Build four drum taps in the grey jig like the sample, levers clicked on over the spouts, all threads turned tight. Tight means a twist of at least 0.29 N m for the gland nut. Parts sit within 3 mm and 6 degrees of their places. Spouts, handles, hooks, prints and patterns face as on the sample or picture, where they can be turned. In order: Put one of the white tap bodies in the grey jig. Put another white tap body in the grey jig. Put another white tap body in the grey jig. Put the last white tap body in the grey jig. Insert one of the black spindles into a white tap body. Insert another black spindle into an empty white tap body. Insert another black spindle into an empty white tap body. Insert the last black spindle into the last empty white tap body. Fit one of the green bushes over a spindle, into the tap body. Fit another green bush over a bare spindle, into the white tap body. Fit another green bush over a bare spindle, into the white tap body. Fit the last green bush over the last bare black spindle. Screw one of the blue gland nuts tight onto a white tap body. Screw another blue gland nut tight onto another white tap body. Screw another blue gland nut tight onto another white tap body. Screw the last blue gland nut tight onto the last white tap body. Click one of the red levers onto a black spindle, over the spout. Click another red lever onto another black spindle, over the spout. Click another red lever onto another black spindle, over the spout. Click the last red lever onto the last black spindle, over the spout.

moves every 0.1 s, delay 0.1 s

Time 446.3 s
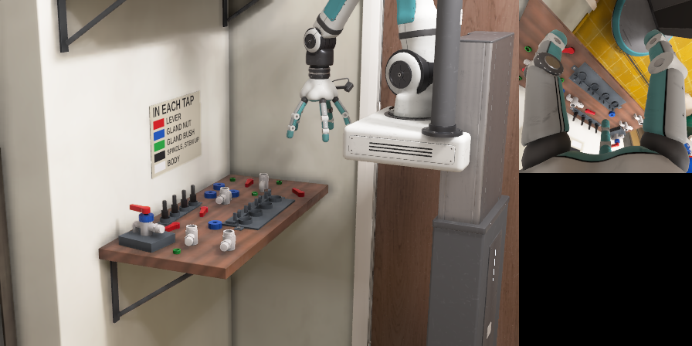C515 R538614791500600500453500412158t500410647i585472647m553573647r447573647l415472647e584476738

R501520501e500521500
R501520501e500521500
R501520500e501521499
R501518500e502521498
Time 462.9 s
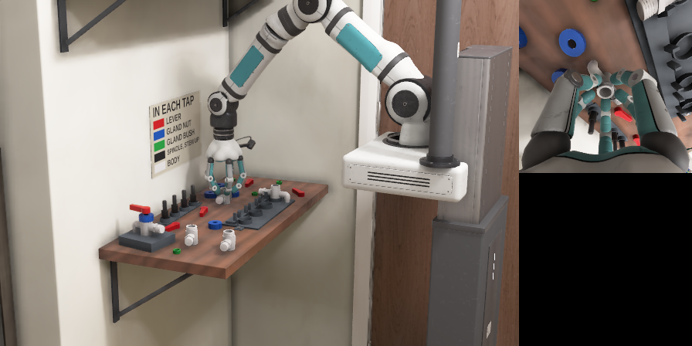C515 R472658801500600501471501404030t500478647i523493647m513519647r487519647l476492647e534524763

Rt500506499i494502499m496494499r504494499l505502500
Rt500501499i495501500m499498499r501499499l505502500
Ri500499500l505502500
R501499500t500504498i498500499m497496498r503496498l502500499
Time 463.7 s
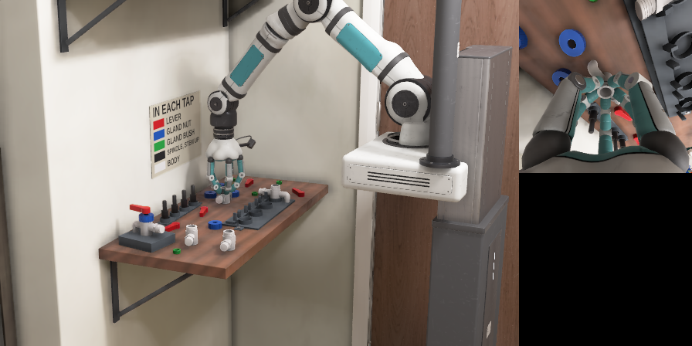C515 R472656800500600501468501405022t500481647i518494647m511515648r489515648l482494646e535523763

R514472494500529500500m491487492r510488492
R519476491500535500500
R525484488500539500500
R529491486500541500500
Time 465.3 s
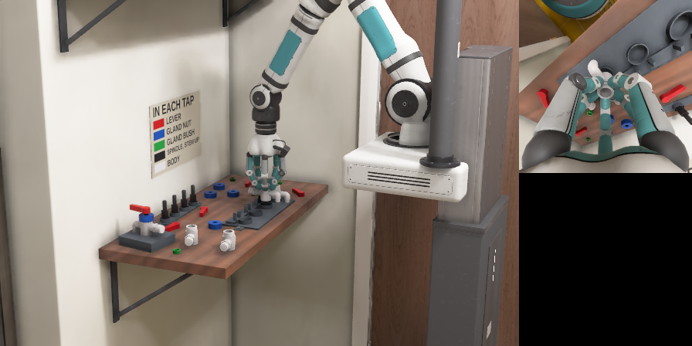C515 R502651785500600501408500538021t500482648i518495646m511515648r489515647l483495646e553506753

hold
hold
Rt500511494r511489492
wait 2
R501500501
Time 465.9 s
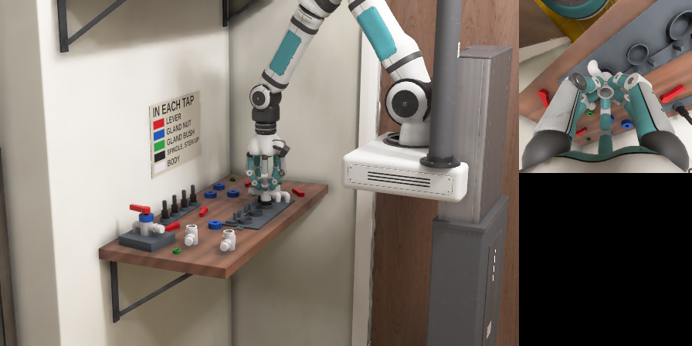C515 R502651785500600501408500538021t500482647i518495646m511515648r489515648l483495646e553506753

R501502501
R501505501
R502507500
R502508500
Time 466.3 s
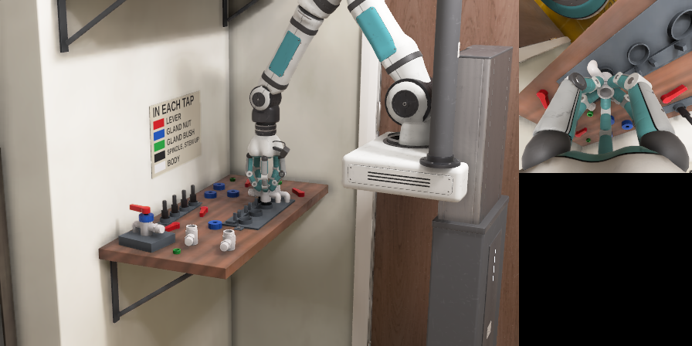C515 R502652786500600501408500538021t500482647i518495646m511515648r489515648l483495646e552507754

R501507500
R501506500
R501504500m490488492l511503495
hold
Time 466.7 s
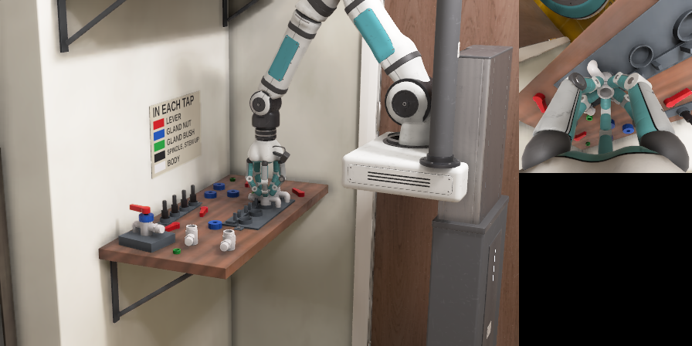C515 R502655786500600501408500538021t500482647i518495646m511515648r490515648l483495646e550508755

hold
hold
R501500500t500505497i494502497m495494496r505494496l506501497
R501501500t500499500i499500500m500499500r500499500l500500499
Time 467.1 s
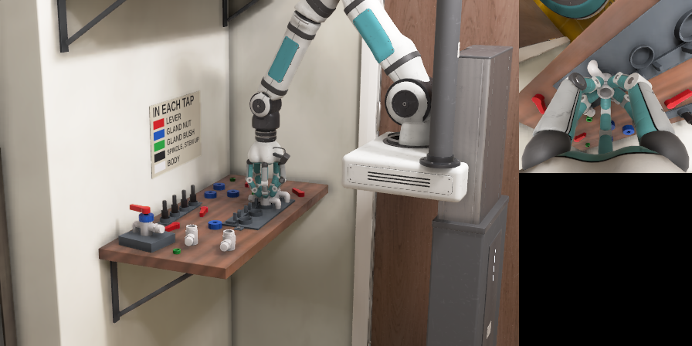C515 R502656786500600501408500538021t500482647i518495646m511515648r489515648l483495647e550509755

Ri501500500m500501500r500501500l499500500
Rm500501500r500501500
Rt500500499i501500500m501501500r500501500l499500500
Rt500499500r500501500
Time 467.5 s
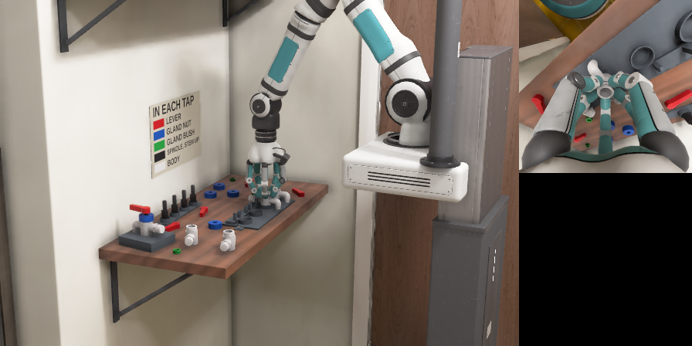C515 R502656786500600501408500538025t500480647i519494647m512517648r488517648l481494647e549509756

Rt500495499i505498499m503504499r497504499l495498499
Rt500491500i508497500m505507499r495508499l493497500
Rt500492499i508497500r495507499l493497500
R501497500t500496500i504498501m503504500r497504500
R501494499i501499500m501501500r499501500
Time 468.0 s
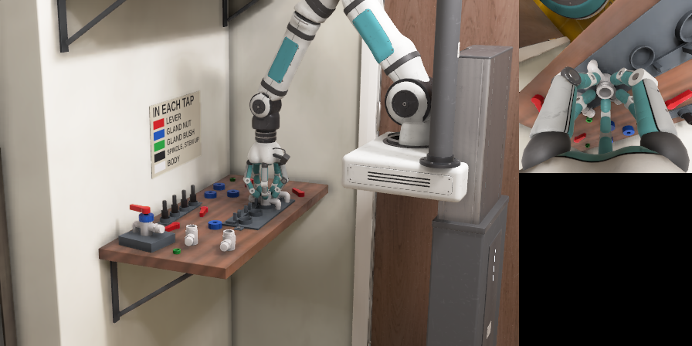C515 R502656786500600501408500538038t500472647i526492647m516522647r484522647l475492646e549509756

R499488493500501500500
R497483484500503500500
R493483472500507500500
R490486461500510500500
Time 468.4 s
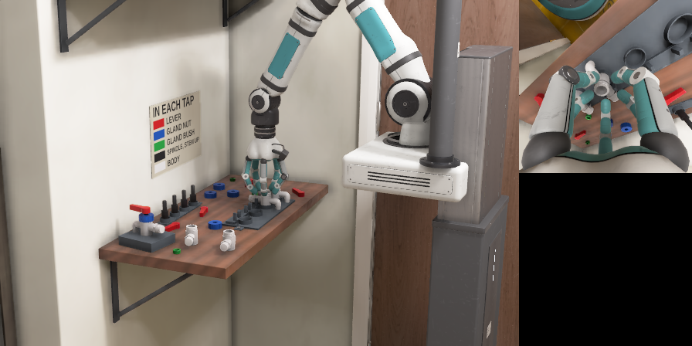C515 R501652782500600501408500540041t500471647i526491647m517523647r483523647l473491647e552506752

R487491453500511500500
R486495449499513501500
R486498447499515501500
R486499447499516500500
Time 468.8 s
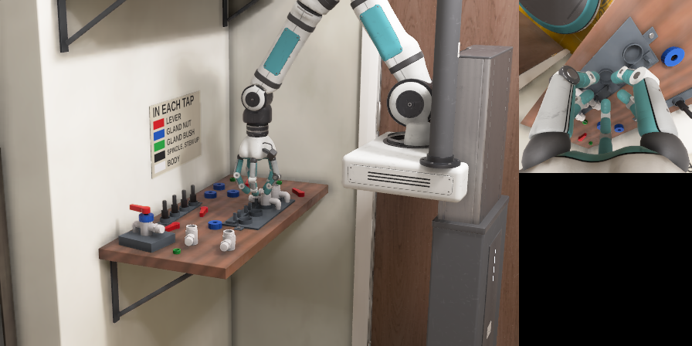C515 R495648763500600501416500555041t500472647i526491647m517523647r483523647l473491647e552503743

R486500447499516500500
R486500447499516501500
R486500447499515501500
R486500448499515500500
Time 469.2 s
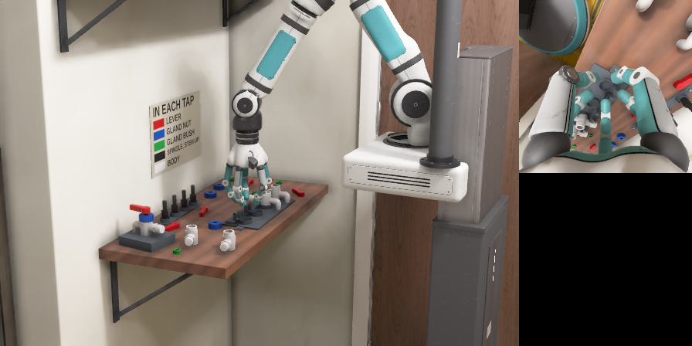C515 R488648740500600501432500573041t500472647i526491647m517523647r483523647l473491647e549504733

R485500449499515500500
R486501451500513501500
R489503456500511501500
R491504463499509500500
